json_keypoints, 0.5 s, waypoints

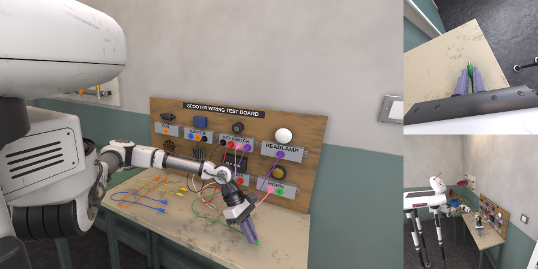R 639 -265 52, -11 -56 -82, -98 21 -1, 12. Base. Camera 84 -361 563, 84 44 -30, 47 -88 3
{"arm": {"points": [652.4, -198.2, 150.8, 654.0, -268.7, 52.4, 623.2, -262.0, 52.2]}, "base": [0.0, 0.0, 0.000]}

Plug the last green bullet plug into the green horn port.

{"arm": {"points": [638.0, -208.2, 232.3, 663.0, -272.8, 133.8, 643.4, -277.0, 133.6]}, "base": [0.2, -0.1, 0.000]}
